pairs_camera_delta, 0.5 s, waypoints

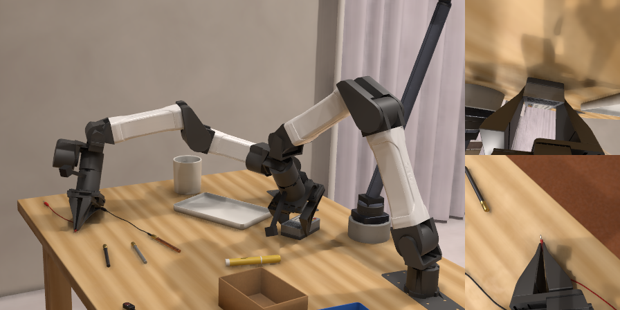R -375 170 1795, -9 96 -25, -99 -7 11, 4. L 153 179 1796, 34 65 68, -81 -17 57, 56. Camera 658, 2 -96 -26

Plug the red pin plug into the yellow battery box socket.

R: position x=-2 y=+0 z=-1 rotation rx=-0.2 ry=-0.1 rz=+0.5 grip=-4 | L: position x=+0 y=+0 z=+0 rotation rx=+0.0 ry=+0.1 rz=+0.0 grip=-10
